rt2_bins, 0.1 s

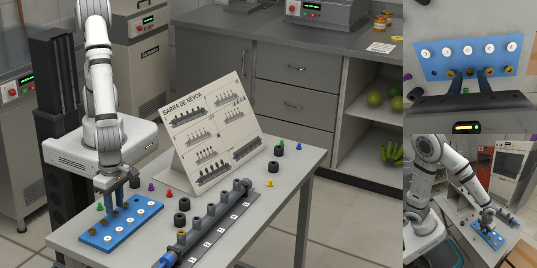R 367 -312 50, 0 0 -100, 1 -100 0, 34. Camera 1303 -1326 987, -47 75 -46, 85 53 -1

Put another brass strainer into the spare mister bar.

0 128 128 126 128 128 128 175
